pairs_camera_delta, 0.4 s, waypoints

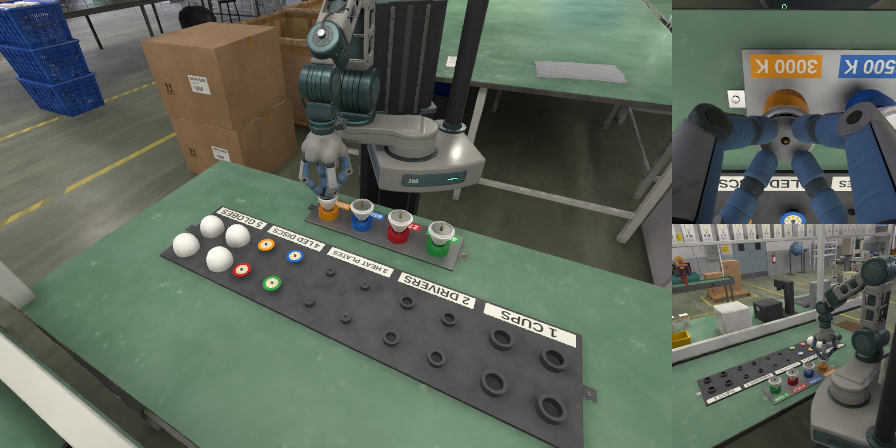R -24 -94 850, 3 75 66, 29 62 -73, 24, tips 0 -20 156, 22 0 156, 0 23 156, -21 0 156. Base. Camera 575, -3 -75 -66

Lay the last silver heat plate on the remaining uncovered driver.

position x=+0 y=+3 z=+3 grip=-15 thumb thumb_x=+0 thumb_y=+8 thumb_z=-4 index index_x=-12 index_y=+0 index_z=-5 middle middle_x=+0 middle_y=-13 middle_z=-6 ring ring_x=+11 ring_y=+0 ring_z=-5 | base forward=+0 left=+0 turn_left=+0.0
